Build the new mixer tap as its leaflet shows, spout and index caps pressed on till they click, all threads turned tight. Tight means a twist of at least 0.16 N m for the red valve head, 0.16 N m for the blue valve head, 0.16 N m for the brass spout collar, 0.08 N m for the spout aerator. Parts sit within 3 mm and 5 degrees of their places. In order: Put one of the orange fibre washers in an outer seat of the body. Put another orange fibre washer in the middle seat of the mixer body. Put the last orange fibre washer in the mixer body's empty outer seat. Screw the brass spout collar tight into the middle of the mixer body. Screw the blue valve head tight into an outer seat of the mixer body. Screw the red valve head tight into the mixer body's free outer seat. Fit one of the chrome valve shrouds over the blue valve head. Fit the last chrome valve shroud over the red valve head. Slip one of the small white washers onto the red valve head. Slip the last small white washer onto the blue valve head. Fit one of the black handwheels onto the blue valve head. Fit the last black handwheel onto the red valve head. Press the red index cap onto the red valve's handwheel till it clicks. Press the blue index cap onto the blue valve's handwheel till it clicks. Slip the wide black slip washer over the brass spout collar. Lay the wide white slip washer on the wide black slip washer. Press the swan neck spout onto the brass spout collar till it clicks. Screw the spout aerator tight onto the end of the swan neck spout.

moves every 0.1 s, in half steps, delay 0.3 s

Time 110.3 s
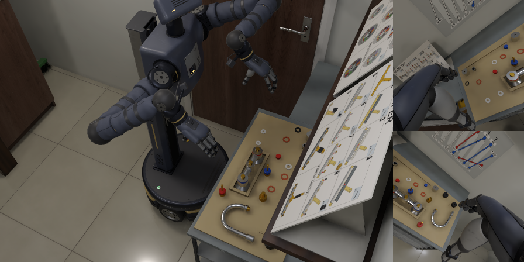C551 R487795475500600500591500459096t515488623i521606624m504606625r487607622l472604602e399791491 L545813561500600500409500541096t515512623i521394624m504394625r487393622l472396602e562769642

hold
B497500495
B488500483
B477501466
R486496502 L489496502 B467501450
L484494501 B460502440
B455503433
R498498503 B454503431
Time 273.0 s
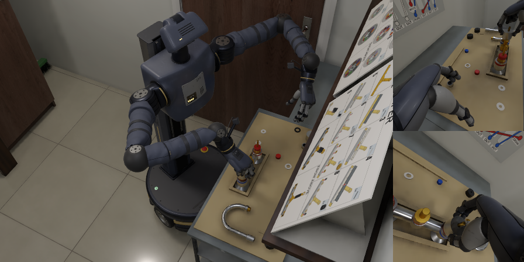C551 R526861489500600500581500441036t515520624i524571625m506571626r490543556l478542550e433802467 L585854559457590488473500596073t515497627i524411626m506408626r490460566l479461559e583819666

Rt500496500i500504500m500504500e499492501 L528526477506502478500t500493499i500503500m500505500
R499496499t500493500i500508500m500508500r500498504l500499504 L530528475504500477500t499500500m500502500
R499474499500498500500t500496500m500506499r500499503l500499503 L530530475506500476500t500496500i500505500m500505499r500499498l500499499
R493452496501498499500r500498507l501498506 L531530477506502476500t500496500i500501500m500502500r500499500l500499500
R471436485511494494500r500499504l500499503 L530528478506502478500i500501500m500502500
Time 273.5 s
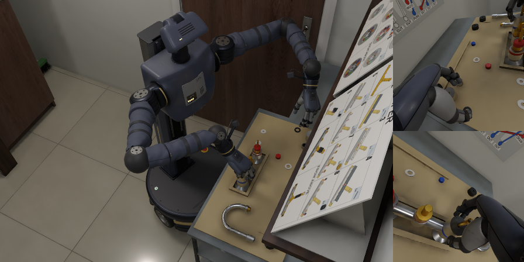C551 R526862489501600500582500442046t515515624i524576625m506577626r490543556l478541551e432802467 L593861554473596492474500597059t515492625i524418626m506417626r490460566l479461559e586820660

R443436474522486490500r500500504 L524524479504502480500t500499500i500498500m500499500r500500501l500500501e511498475
R414456459533478484500r500500502l500500502 L520520480503500481500t500499500e509496478
R396484451540476479500r500500502 L517518483505500483500
R398506450541476480500r500500502 L515516486503500487500
R411518456536478484500r500500502l501500502 L514514491502500489500
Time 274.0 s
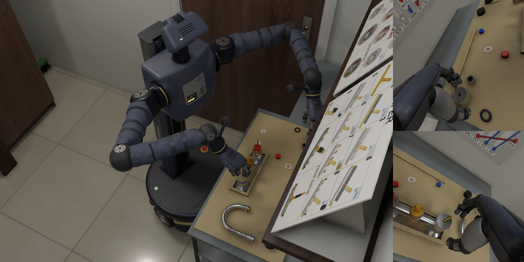C551 R512848483508598519588502453052t515513624i524581625m506580625r490541563l478540557e411804469 L602869548493600498476500597055t515489625i524419626m506419625r490459566l478461560e589820652

R431520466528482487500r500499501 L510510495
R450518478521486489500r500499501
R474510487511492494500
hold
R500500500
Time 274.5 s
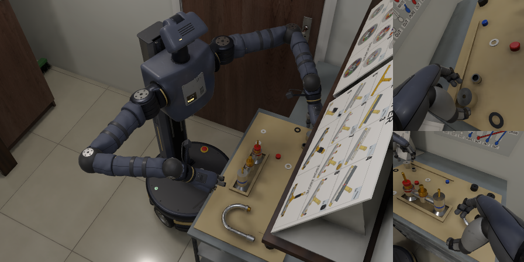C551 R493851474516588546595500468052t515513624i524581625m506580625r490541566l479540559e385816479 L604871546500600500476500597054t515488625i524419626m506418625r490459566l478461560e590820649

hold
L501502501
L500514500
L501528501
L503532500
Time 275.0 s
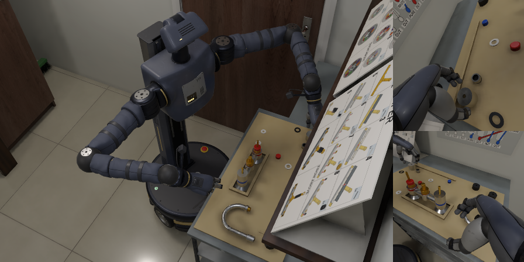C551 R492851474516587547595500469052t515513624i524581625m506580625r490540566l479540559e385816479 L604871546500600499476500597054t515488625i524419626m506418625r490459566l478461560e590820650

L501528499
L500516500
hold
hold
Lt500496500i500504500m500504500
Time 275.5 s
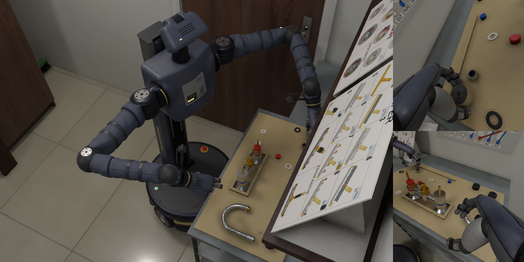C551 R492851474516587547595500469052t515513624i524581625m506580625r490540566l479540559e385816479 L605878546500600500476500597054t515488625i524419626m506418625r490459566l478461560e590823649

Lt500495500i500505500m500505500
Li500505500m500505500
Lt500496500i500506500m500505500
Lt500496500i500506500m500505500
Lt500496500i500506500m500505500
Lt500495500i500506500m500505500
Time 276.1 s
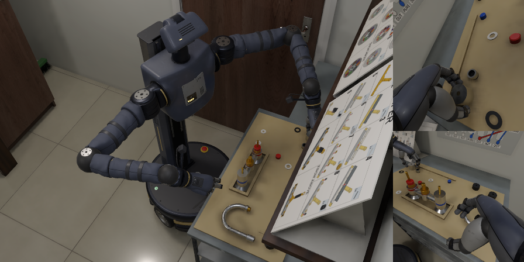C551 R492851474516587547595500469052t515513624i524581625m506580625r490540566l479540559e385816479 L605878546500600500476500597045t515484625i524424626m506423625r490459566l478461560e590823649

Lt499500500i500501500m500505500
Lm500502500
Lt500491498i499505499m500502499r500500499l500500499
Lt501483497i499509498m500504498r500500497l501500497
Lm500505498
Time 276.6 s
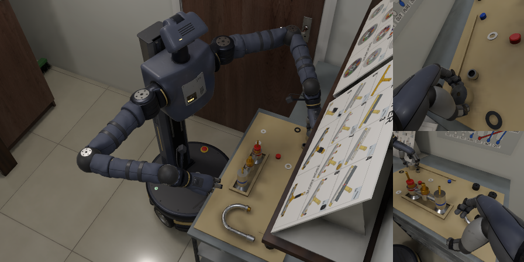C551 R492851474516587547595500469052t515513624i524581625m506580625r490540566l479540559e385816479 L605878546500600500476500597038t515482625i524429626m506430626r490459566l478461560e590823649

Lt502485497i499509498m500506498r500500497
Lr500500497l501500498
Ll500500498
Lr500500497l500500498
Lt502485497m499507498r500500497l500500498
L497496500t502484497i499510498l500499498
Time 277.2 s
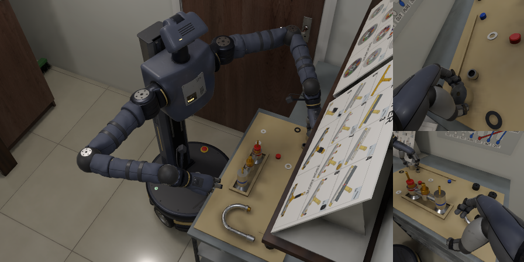C551 R492851474516587547595500469052t515513624i524581625m506580625r490540566l479540559e385816479 L605878546500600500476500597035t515480624i524430626m507430625r490460561l479461555e590823649

L490476496r500499497l500499498
L477454490m500507498l500499498
L451438480t502483496
Re499500501 L427434471r499499498l500499499e508474473
L414434464t502481496i498511497m500507498l500499499e509472463
L409440465t502480495i498512497m500508497r499499499e508470451
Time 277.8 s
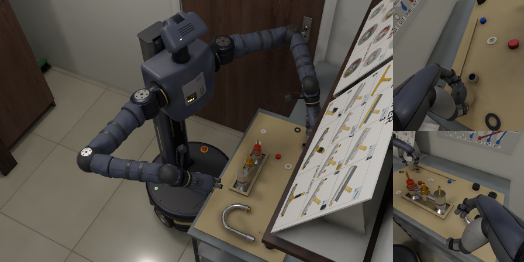C551 R492851474516587547595500469052t515513624i524581625m506580625r490540566l479540559e385816479 L601871545500600499476501597035t515480624i524430626m506430625r491459557l479459552e591820648

L406444462501502501500r500499499e509472447
L406444462
L403448462m500508498
L401452461
L400456459
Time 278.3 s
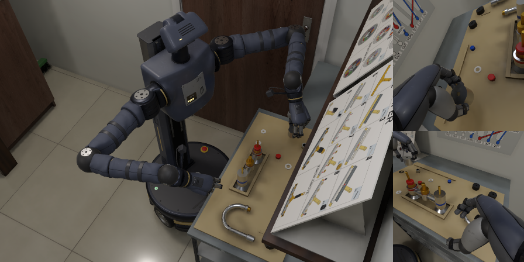C551 R492851474516587547595500469052t515513624i524581625m506580625r490540566l479540559e385816479 L577855535500600500477500597034t515479624i524430626m506430625r490458556l478458551e593813635

L401462461e486458410
L413488466
L430516473
L461538487
L489546498
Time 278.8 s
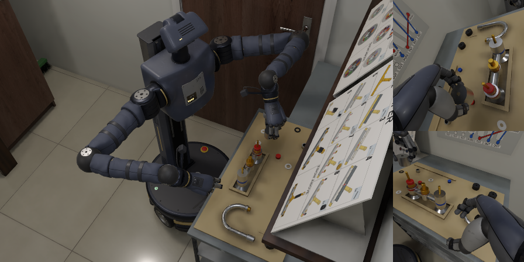C551 R492852474515587547595500469052t515513624i524581625m506580625r490540566l479540559e385816479 L550843524500600500477500597034t515479624i524430626m506430625r490457556l478458551e591804612

L501532501
hold
hold
hold
L499504499499500499500
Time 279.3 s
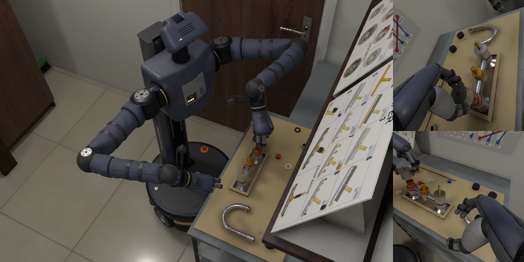C551 R492851474515587547595500469052t515513624i524581625m506580625r490540566l479540559e385816479 L543852522500600500477500597034t515479624i524430626m506430625r490457556l478458551e591807607

L500510500498500496500
L500516500
L500516500
L500510500
hold
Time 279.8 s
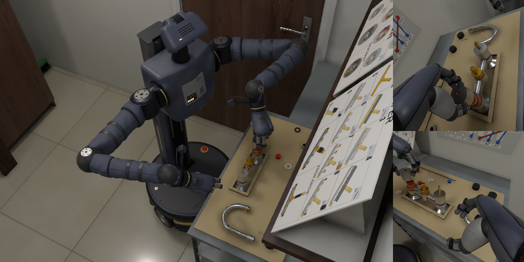C551 R492851474516587547595500469052t515513624i524581625m506580625r490540566l479540559e385816479 L543854522502600499477501597034t515479624i524430626m506430625r490457556l478458551e591808607

hold
L500518500
L500536500t502485497i499509498m500506498
L500536500t501495499i500503499m500502499e500514497
L500524500t500501500i500499500m500499500
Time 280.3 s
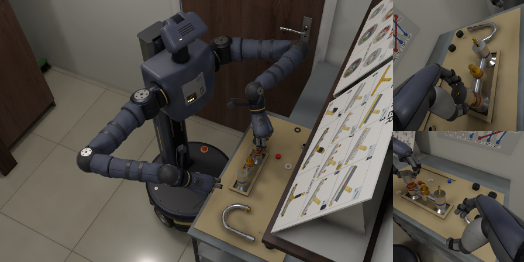C551 R492851474516587547595500469052t515513624i524581625m506580625r490540566l479540559e385816479 L543855521502600499477501597034t515479624i524430626m506430625r490457556l478458551e591810607

L499510501500498500500t500502500i500498500m500498500
Lt500503500i500497500m500497500
L500500500500498500500t500504500i500496500m500496500
L500498500t500507500i499491500m500492500r500500503l500501504
L502482504t500504500i499493500r500501503l500501503
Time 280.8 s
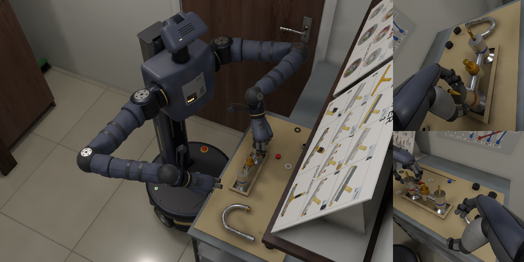C551 R492851474516587547595500469052t515513624i524581625m506580625r490540566l479540559e385816479 L543862521501600500476501597039t515482624i524428626m506428625r490457556l478458551e591812606

L502466513r500502507l501502506
L505464528r500501503l500501503
L505472539l500500503
L505484528r500500502l500500502
L502494510
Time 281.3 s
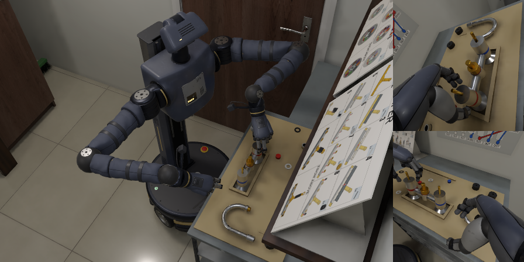C551 R492851474516587547595500469052t515513624i524581625m506580625r490540566l479540559e385816479 L543857523501600499475501597052t515487624i523419626m506420625r490459561l478460555e591810609

L500500500
Li500501500r500500502l501500501
Lr500500502
Lt500502501i500497501m500504498
Lt500510501i497488501m499518489
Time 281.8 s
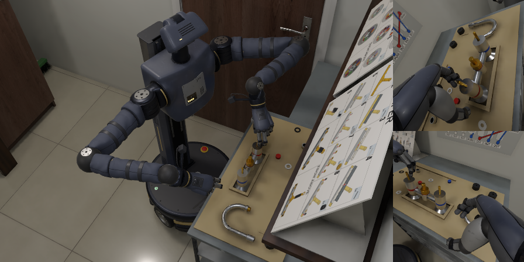C551 R492852474516587547595500469052t515513624i524581625m506580625r490540566l479540559e385816479 L544855528501600500475501597053t515487624i523419626m506420625r490459564l478460558e592809613

Lt500519500i494480499m499531471
Lt500521498i494480497m500531458r500501501l500500501
Lt500516498i494487497m501517464
Lm501506478
hold
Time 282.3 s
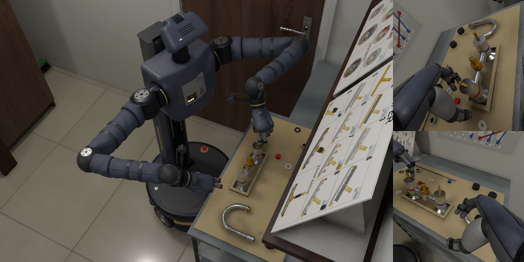C551 R492851474516587547595500469052t515513624i524581625m506580625r490540566l479540559e385816479 L544855528501600500475501597064t515504625i519401625m505450598r490459565l479460559e592809613

Lm500501496
hold
hold
L500494503500498500500t500491502i500509502
L502490504t500484501i500517499
L502490507500496500500t500485499i500516497
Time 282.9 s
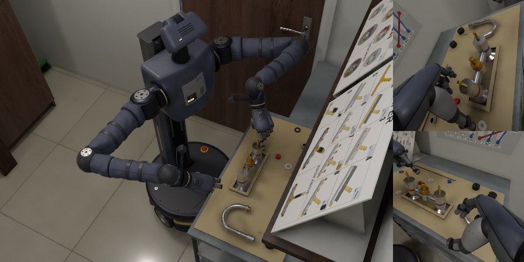C551 R492851474516587547595500469052t515513624i524581625m506580625r490540566l479540559e385816479 L544855528501600500475501597071t515512623i515395624m506456575r490460566l479460560e592809613

L502492513500492500500t500489495i500512491
L503496518500488500500t500491490i501512484
L504502520500486500500t500489484i501511486
L504508522500486500500t500489486i501510491
L504514522500486500500t501489491i501503498
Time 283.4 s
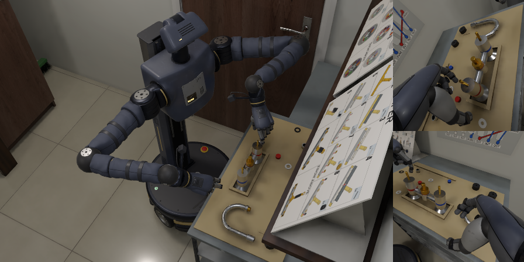C551 R492851474516587547595500469052t515513624i524581625m506580625r490540566l479540559e385816479 L545853530501600500471501596043t515494622i515415619m506456575r490460566l479460560e592807614

L503520524500486500500t500497497i500504500e501500508
L503524524501484501500t501496499i500502500
L504526522500486500500t500499499i500503499m500500499l500500499
L504530520500488500500t500499500i500501500l500501500
L504532517500488500500i501503499
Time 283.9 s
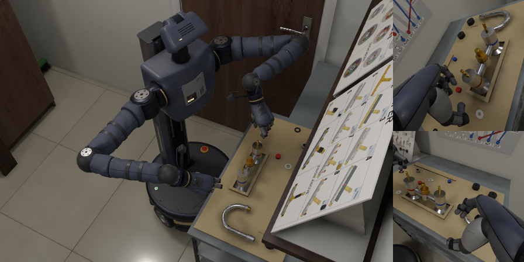C551 R492851474516587547595500469052t515513624i524581625m506580625r490540566l479540559e385816479 L546856536501600500458501591024t516480606i517427608m506456575r490460566l479460560e592808617

L502532515500490500500t500496499i501506498m500500497r500499498l500500498
L502532513501492501500t501499500i500499500m500500501r500499500l501500500
L501530511501494501500m500500501
L502530510500494500500t500501501r500500501
L502528507
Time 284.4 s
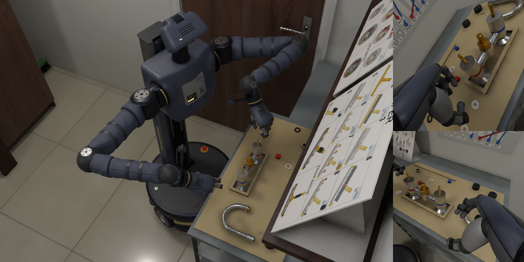C551 R492851474516587547595500469052t515513624i524581625m506580625r490540566l479540559e385816479 L546864541501600500448501585018t516478606i518432606m506456572r490460565l478461559e593813618

L502526504500498500500
L500524503500498500500
L500520503
L500518503e500504500
L501516501
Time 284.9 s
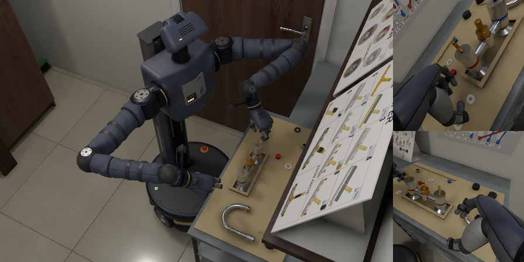C551 R492851474516587547595500469052t515513624i524581625m506580625r490540566l479540559e385816479 L547872543500600500445500583021t517478606i517428607m506456574r490459566l479461560e593818618

L500514500
L500510500
hold
hold
hold
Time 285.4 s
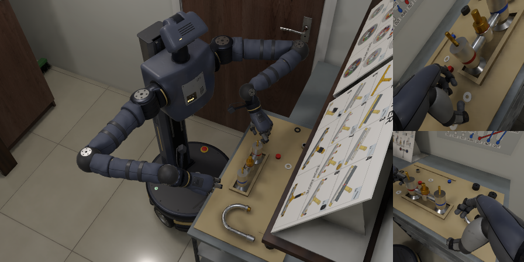C551 R492851474516587547595500469052t515513624i524581625m506580625r490540566l479540559e385816479 L547877543500600500444500583021t517478607i517428607m506456574r490459566l479461560e593820618

L500520500500498500500
L500538500
L500542500
L500534500
L499520501
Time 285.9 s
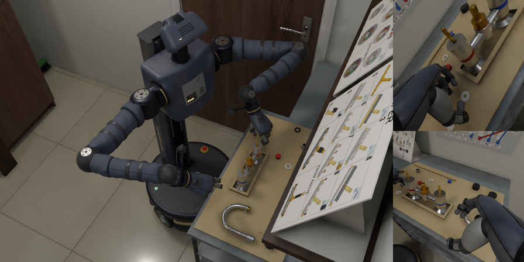C551 R492851474516587547595500469052t515513624i524581625m506580625r490540566l479540559e385816479 L547881543500600500444500583021t517478607i517428607m506456574r490459566l479461560e593822618

hold
hold
Lt501496500i500504501
Lt501495500
Li501505501
Li500505500
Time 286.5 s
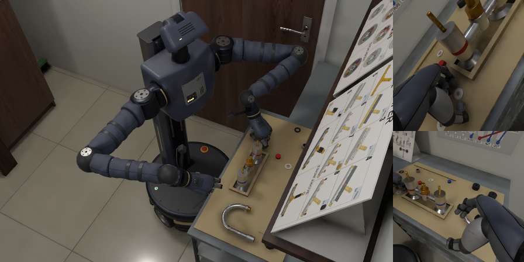C551 R492851474516587547595500469052t515513624i524581625m506580625r490540566l479540559e385816479 L547886543500600500444500583021t517478606i517428607m506456574r490459566l479461560e593826618

Li501505500
Lt500499500i501505500
Lt500498500i501505500
Lt500497500i500505500
Lt500496500i500505500
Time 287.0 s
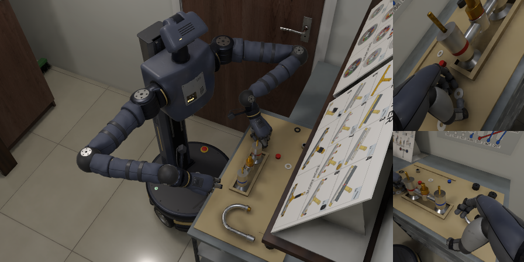C551 R492851474516587547595500469052t515513624i524581625m506580625r490540566l479540559e385816479 L547886543500600500444500583012t517473607i518435608m506456574r490459566l479461560e593825618

Lt500499499i500502499
Lt501497498i501504498m500500498r500500498l500500498
Lt501494496i501506496m500500497r500500497l500500497
Li501506497m500500497
L500494500t500495497m500500497r500500497l501500497
